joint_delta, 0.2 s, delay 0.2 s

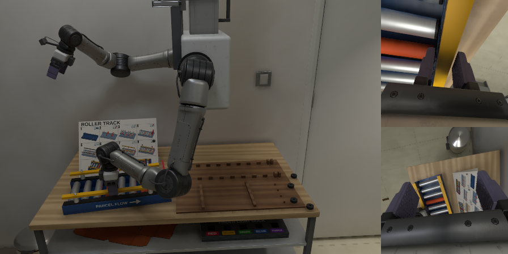R joints 77 18 -52 90 48 -107 52, 635 -90 540, 50 0 -87, 0 -100 0, 94. L joints 11 21 -36 104 23 -100 -133, 395 153 89, 0 0 -100, -14 99 0, 31. Torso joints 520. Base. Camera 95 1270 810, -2 -93 -37, -100 4 -3

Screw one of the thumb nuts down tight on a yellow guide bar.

R500500500501500500500500 L498504509543506460529500 B500500500
